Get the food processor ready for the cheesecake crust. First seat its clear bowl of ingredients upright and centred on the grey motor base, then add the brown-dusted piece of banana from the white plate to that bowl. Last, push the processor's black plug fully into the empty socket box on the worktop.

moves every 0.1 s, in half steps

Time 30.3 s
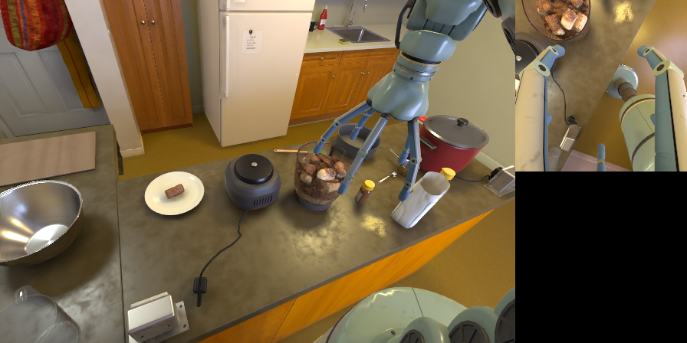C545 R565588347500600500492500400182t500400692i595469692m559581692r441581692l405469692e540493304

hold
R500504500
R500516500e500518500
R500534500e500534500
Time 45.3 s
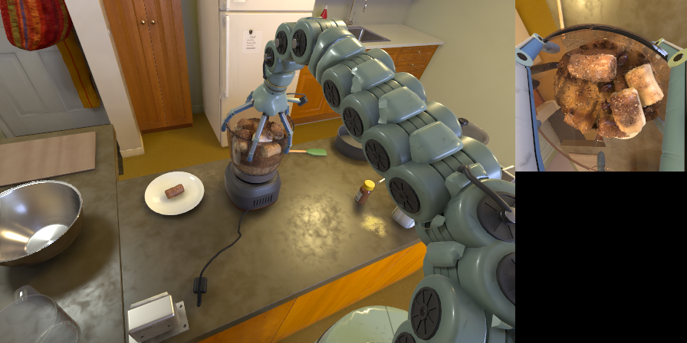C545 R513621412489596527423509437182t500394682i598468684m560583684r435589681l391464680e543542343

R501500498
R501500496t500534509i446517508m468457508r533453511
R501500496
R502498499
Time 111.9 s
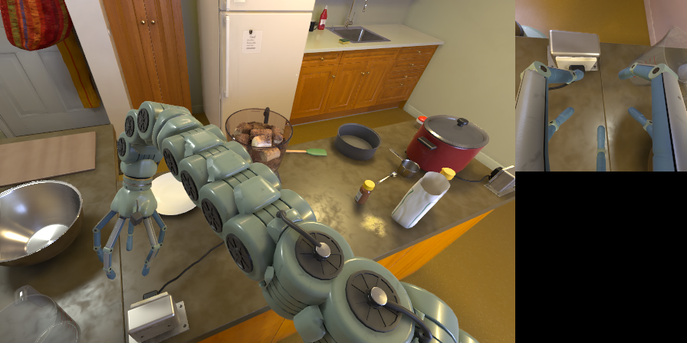C545 R435656321486586451415515551100t500443692i553483691m533545692r467545691l447483691e481570327

hold
hold
hold
hold
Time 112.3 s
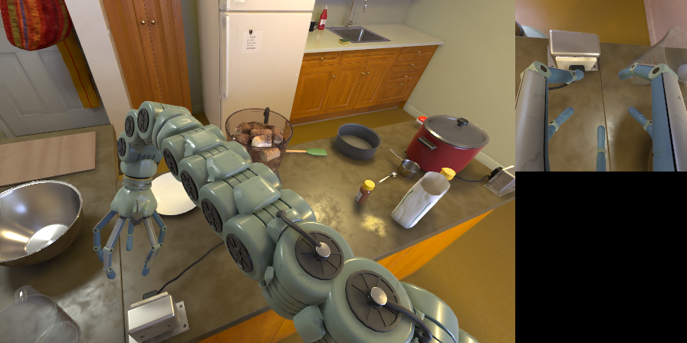C545 R435656321486586451415515551100t500443692i553483691m533545692r467545691l447483691e481570327

done
